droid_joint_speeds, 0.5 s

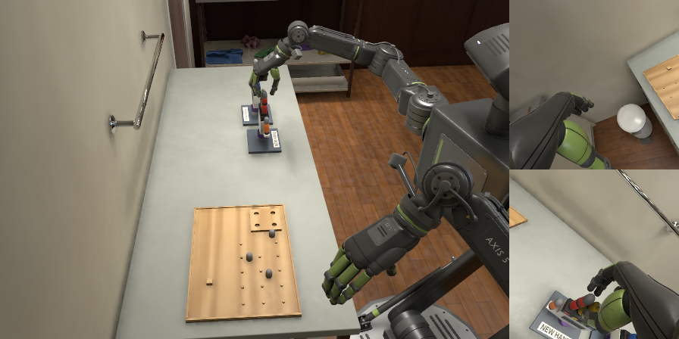R joints 88 103 -72 83 94 -69 -10, 351 -658 230, 0 -1 -100, 98 -19 0, 29, tips 15 25 124, 24 69 126, 7 69 125, -10 41 65, -22 40 58. L joints 99 54 -62 114 77 -101 55, 456 223 336, 0 0 -100, -100 0 0, 96, tips 15 12 123, 21 -106 124, 4 -106 125, -13 -107 122, -28 -104 102. Torso joints 339. Base. Camera 758 646 949, -21 -76 -61, -96 28 -1

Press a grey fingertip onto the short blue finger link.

[0.11, -0.04, 0.07, 0.13, -0.10, -0.17, 0.16, 0.70, 0.000, 0.000, 0.000, 0.000, 0.000, 0.000, 0.000, 0.000, 0.000, 0.000, -0.001, 0.002, 0.002, 0.000, 0.002, 0.00, 0.00, 0.00, 0.00, 0.00, 0.00, 0.00, 0.00, 0.000, 0.000, 0.000, 0.000, 0.000, 0.000, 0.000, 0.000, 0.000, 0.000, 0.000, 0.000, 0.000, 0.000, 0.000, -0.001, 0.000, 0.000, 0.000]
